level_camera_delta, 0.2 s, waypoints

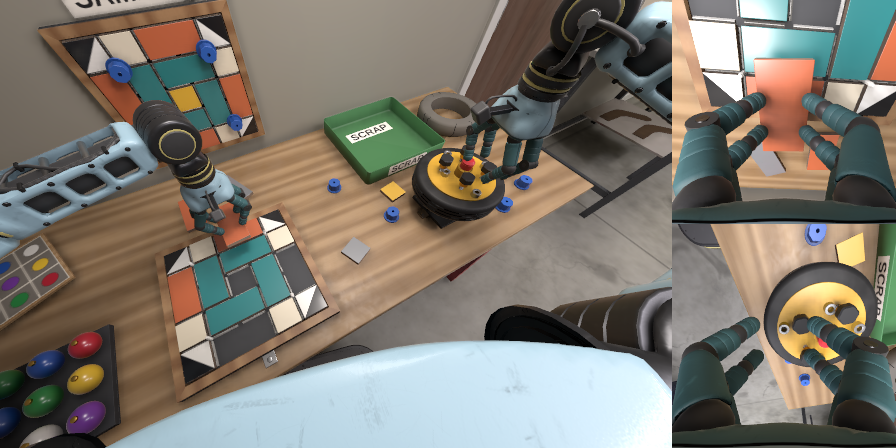R 278 312 332, -1 100 0, -25 -1 97, 42, tips 19 -29 131, 19 29 131, -19 29 131, -19 -29 131. L -235 435 290, 0 100 1, -85 0 -53, 32, tips 18 24 130, 19 -24 131, -19 -24 131, -19 24 131. Base. Head -14 57. Camera 532, 0 84 54, 100 0 0

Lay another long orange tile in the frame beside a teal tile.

R500500500500500500499t500500500i500500500m500500500r500499500 L577508456499504499485t500481493i500529488m500529488r500471488 B500500500 E501500
